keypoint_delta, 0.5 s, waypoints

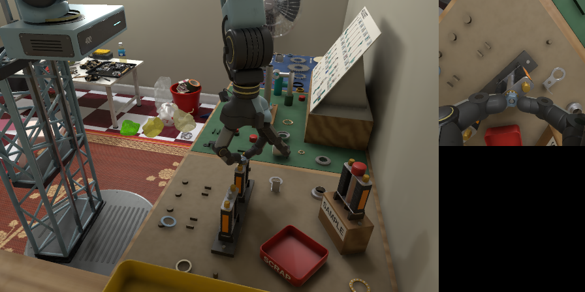R 60 473 680, 0 100 0, 87 0 49, 13, tips 0 -19 157, 30 113 166, 0 17 159, -30 113 166. Base. Camera 1359, 0 54 84, 100 0 0

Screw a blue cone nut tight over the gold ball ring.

R501502499509500524489500476t500502499i500496503m500497499r500502498
